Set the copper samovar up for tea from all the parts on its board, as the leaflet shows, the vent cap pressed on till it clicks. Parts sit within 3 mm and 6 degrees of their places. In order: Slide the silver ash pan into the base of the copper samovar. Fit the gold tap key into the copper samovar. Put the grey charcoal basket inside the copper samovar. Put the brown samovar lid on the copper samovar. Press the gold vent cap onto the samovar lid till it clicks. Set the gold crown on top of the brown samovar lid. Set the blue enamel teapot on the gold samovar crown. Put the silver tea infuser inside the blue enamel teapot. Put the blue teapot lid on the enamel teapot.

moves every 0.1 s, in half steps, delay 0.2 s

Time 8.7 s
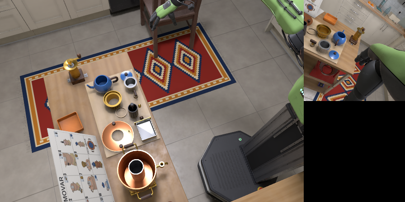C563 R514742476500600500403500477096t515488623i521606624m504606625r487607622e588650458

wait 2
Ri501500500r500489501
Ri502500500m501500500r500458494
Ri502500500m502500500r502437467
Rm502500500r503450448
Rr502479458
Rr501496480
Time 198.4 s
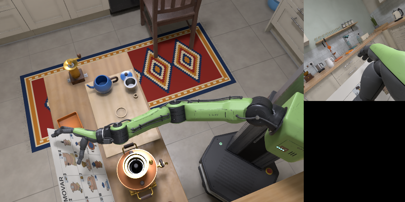C563 R414743317429531437430477568096t515473614i521621615m504622616r488622612e526758364

hold
B500500497
B500500488
B500500473
R498500504 B500500458
R499500506 B500500446
R500500504 B500500437
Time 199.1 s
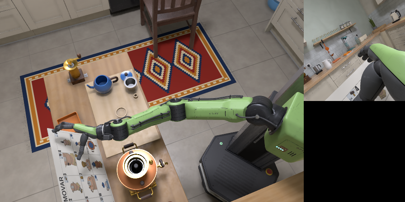C563 R413743324427531439432477570096t515473614i521621615m504622616r488622612e527758368

R501498503 B500500430
B500500424
B500500422
B500500425
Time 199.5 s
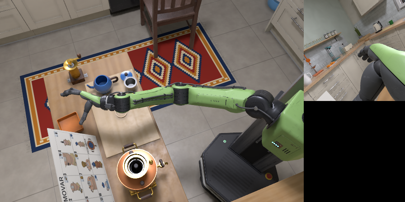C563 R413743367417531453446477581096t515473614i521621615m504622616r488622612e533758390

B500500428
B500500436
B500500445
B500500456
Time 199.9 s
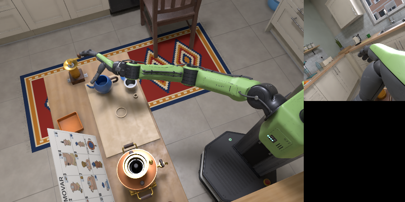C563 R424743419409531472465477591096t515473614i521621615m504622616r488622612e546758414

R500498496 B500500469
B500500484
R497498494
hold
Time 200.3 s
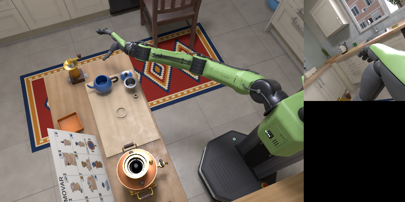C563 R436743446406531484476477594096t515473614i521621615m504622616r488622612e557758427

hold
hold
hold
R500506498
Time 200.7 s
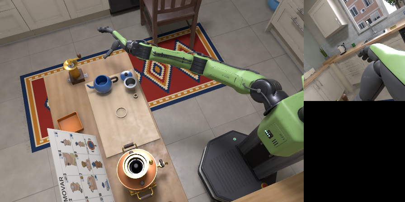C563 R437743449406531486478477595096t515473614i521621615m504622616r488622612e557758428

R500518498e500518500
R500536500e500536500
R500550500e500548500
R500556500e502550500
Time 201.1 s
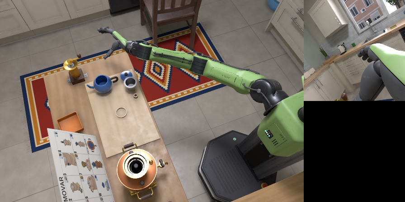C563 R437744449406531485478477595096t515473614i521621615m504622616r488622612e557760428

R500552498e502548500
R500546498e500546500
R500536498e498544498
R500520500e498528498
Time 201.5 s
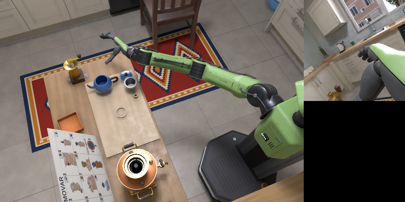C563 R437755449406531485477477595096t515473614i521621615m504622616r488622612e558770428

hold
hold
hold
hold
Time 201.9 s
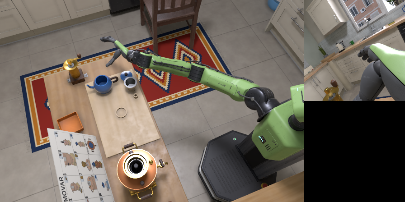C563 R437760449406531485478477595096t515473614i521621615m504622616r488622612e557776428

R498508496498502496500
R495514493495506491500
R490522487494508485500
R488528481493508479500
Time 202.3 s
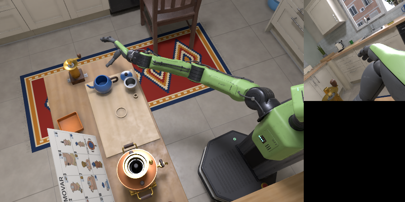C563 R437761449406532486478478595096t515473614i521621615m504622616r488622612e557776427

R489532475491508473500
R490532469490506469500
R491530463494502467500
R495528460496498466500
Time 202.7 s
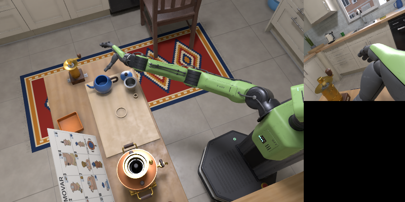C563 R434768445412546489481487597096t515473614i521621615m504622616r488622612e551776420

R497526460498496466500
R499526460498492466500
R501528458500488468500
R501532460502486471500
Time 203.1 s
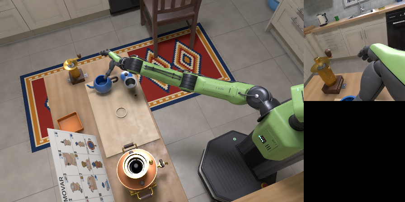C563 R434774438424564487478495597096t515473614i521621615m504622616r488622612e544773411

R498540466503486477500
R493546475502488484500
R488544483501492492500
R489534489500494498500
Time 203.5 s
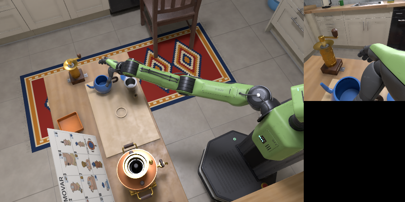C563 R434783428442579481468499595096t515473614i521621615m504622616r488622612e540770405

R493520495
hold
R500500500
hold
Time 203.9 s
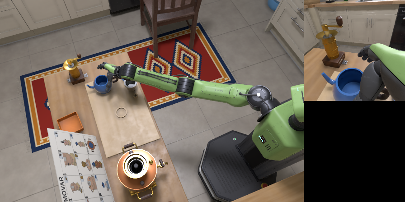C563 R432789426444580479465500594096t515473614i521621615m504622616r488622612e539770402

hold
hold
R500500502
hold
R500500502
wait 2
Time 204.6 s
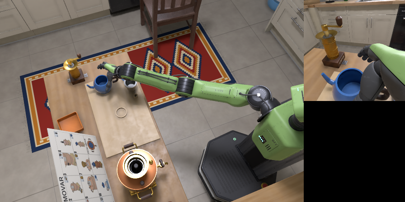C563 R432789427444580479465500594096t515473614i521621615m504622616r488622612e539769402

R496516499
R492532497500496500500
R485546494500494500500
R483548492500492502500
R485542492498494502500
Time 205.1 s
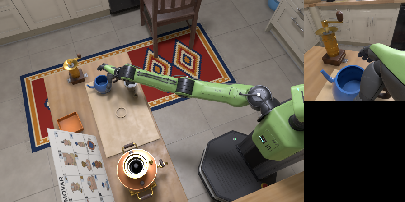C563 R431793426445580478463500593096t515473614i521621615m504622616r488622612e539769401

R489530495498494502500
R494516497
hold
hold
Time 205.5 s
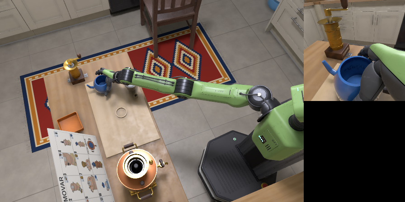C563 R428801425445579475459500591096t515473614i521621615m504622616r488622612e538767399

Rt500503502i500495503m500495503r500496503
Rt500505504i500494504m500495504r500495504
Rt500505503m500495503r500495504
Rt500499500i500496503m500495503r500494504
Rt500496497i500496503m500495503r500494504
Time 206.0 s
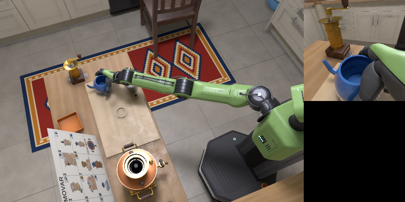C563 R427802425445579475459500591096t515475616i521617617m504618618r488619614e537767399

Ri500495503m500496503r500494503
Ri500494504m500495503r500494503
Ri500494504m500495503r500494502
Ri500494503m500495502r500495502
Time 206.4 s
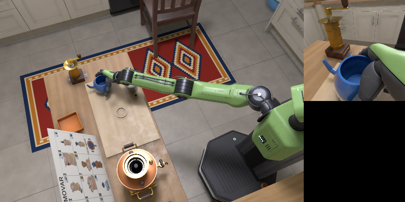C563 R427802425445579475459500591096t515474615i521612621m504612622r488612619e537767399

Ri500499500m500495501r500496501
Rm500495501r500494500
Rm500495500
Rm500495500r500495500
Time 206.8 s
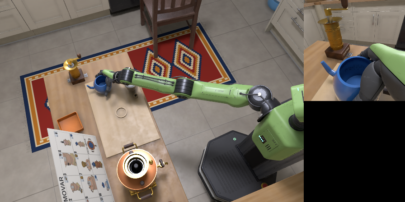C563 R428801425444579475459500591096t515473614i522608623m504606625r488605622e537766399

Rm500495500r500495500
Rm500494500r500494500
Rm500495500r500495500
Rt500506503i499494502m500499500r500501500
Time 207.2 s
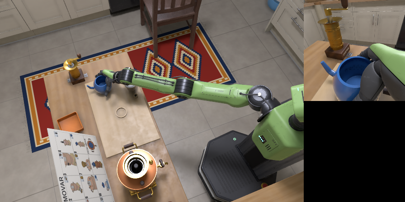C563 R428801425444579475459500591096t515473614i522609623m504600625r488598621e537767399

Rt500519508i499487504m500496500
Rt501531511i499480505m500491500
Rt502533511i499479505m500489500
Rt502530510i498478505m500487500
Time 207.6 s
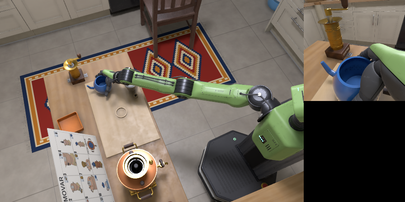C563 R428801425444579475459500591096t515472614i522607624m504599625r488596621e538767399

Ri497478505
R500506502m501486500r500495501
hold
hold
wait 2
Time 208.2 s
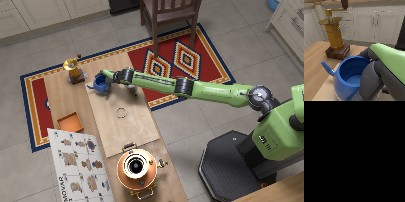C563 R428801425444579475459500591096t515475615i523608624m504600626r488596622e537766399

hold
R500504502
R500494502
R500482502t503528509i496477505
R500470502500500500500
R500464500
R502472500
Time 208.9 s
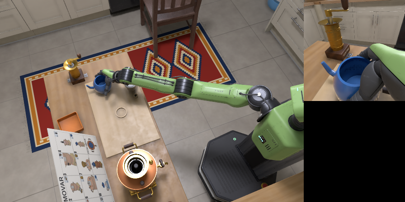C563 R427799425445580475459500591096t515475615i523607624m503600626r487596622e537766399

R502486498
hold
R500498498
hold
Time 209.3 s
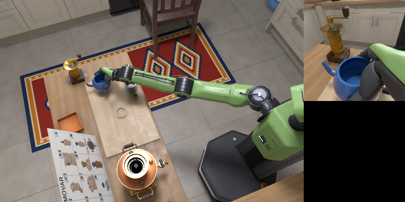C563 R428795425445580475459500591096t516474613i523607624m503600626r487596622e537765399

hold
Rt502531512i496479505r502497500
hold
hold
R502496500
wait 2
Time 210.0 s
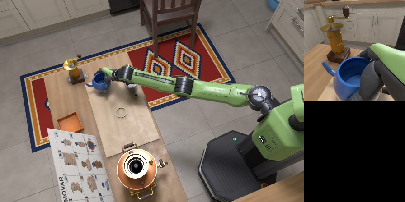C563 R427795425445580475459500591096t515474613i522606624m503601626r487597622e537765399

hold
Rt502531511i496480504m502485499r501495500
hold
hold
Rt503532512r502497500
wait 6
R502492498
R502480498e500484500
R502464500e500466500
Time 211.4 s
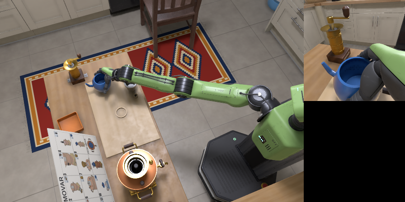C563 R428795425445580475459500591096t515476615i522607624m503601626r488597622e537765399

R502456500e500458500
R502462500e500462500
R502476500e500476500
hold
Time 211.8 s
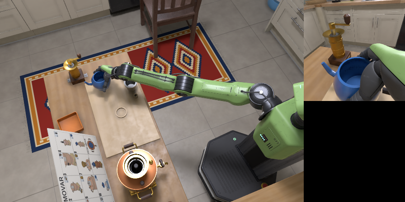C563 R428789425445579475459500591096t515476615i522607624m503600626r488597622e537760399

hold
hold
Rt502530510i495479504m503485499
hold
